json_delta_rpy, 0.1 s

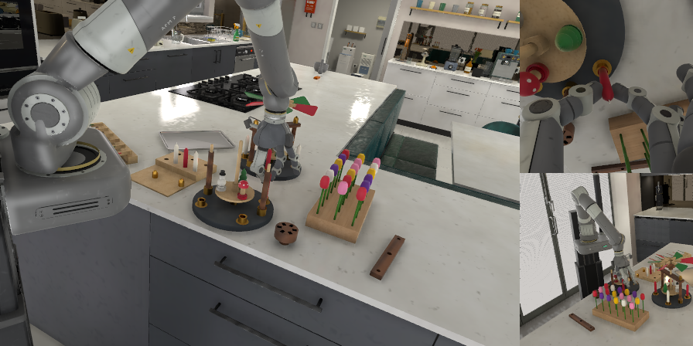R 594 51 105, 8 2 -100, 97 24 8, 7, tips 0 -15 174, 30 94 176, 0 15 177, -30 99 175. Base. Camera -23 -698 569, 56 71 -43, 82 -56 14

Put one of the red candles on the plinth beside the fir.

{"arm": {"position": {"x": -0.5, "y": 0.1, "z": -1.0}, "grip": 0.00}}
